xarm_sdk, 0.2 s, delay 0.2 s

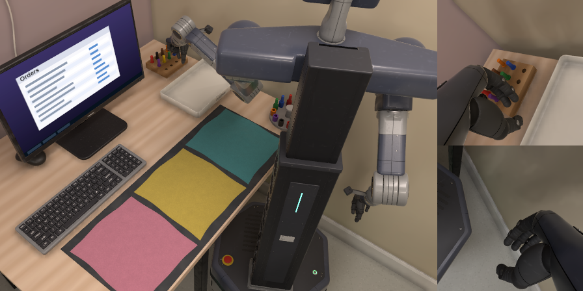R 62 -290 504, -30 1 -95, 95 0 -30, 30, tips 15 24 125, 21 69 125, 4 69 125, -12 70 122, -28 72 109. L 481 468 842, 0 -1 -100, -90 -43 0, 20, tips 15 -29 125, 23 -64 126, 7 -64 125, -10 -40 66, -22 -39 60. Base. Camera -862 182 1843, 66 6 -74, 13 -99 4
right.set_servo_cartesian([61.8, -290.0, 503.7, -162.7, -0.3, 90.1])
right.set_gripper_position(264)
right.move_thumb(15.2, 24.3, 124.6)
right.move_index(20.8, 69.0, 125.5)
right.move_middle(4.3, 69.3, 125.2)
right.move_ring(-12.1, 70.2, 121.6)
right.move_little(-27.5, 72.1, 109.4)
left.set_servo_cartesian([480.7, 468.0, 841.8, 179.8, -0.5, -64.4])
left.set_gripper_position(176)
left.move_thumb(15.2, -29.2, 124.9)
left.move_index(23.3, -64.4, 125.8)
left.move_middle(6.7, -64.0, 125.4)
left.move_ring(-10.1, -40.1, 66.3)
left.move_little(-21.6, -38.8, 59.9)
base.move(0.0, 0.0, 0.0)

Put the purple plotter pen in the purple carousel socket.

right.set_servo_cartesian([61.9, -289.9, 503.7, -162.8, -0.4, 90.1])
right.set_gripper_position(261)
right.move_thumb(15.3, 24.3, 124.6)
right.move_index(20.8, 68.6, 125.3)
right.move_middle(4.3, 69.5, 125.7)
right.move_ring(-12.2, 70.8, 121.6)
right.move_little(-27.0, 72.5, 109.4)
left.set_servo_cartesian([509.0, 540.1, 828.6, 179.9, 0.0, -60.5])
left.set_gripper_position(178)
left.move_thumb(14.9, -28.7, 124.9)
left.move_index(23.7, -64.4, 125.8)
left.move_middle(6.7, -64.4, 125.4)
left.move_ring(-10.2, -40.2, 66.2)
left.move_little(-21.3, -38.8, 60.0)
base.move(-0.1, 0.0, 0.0)
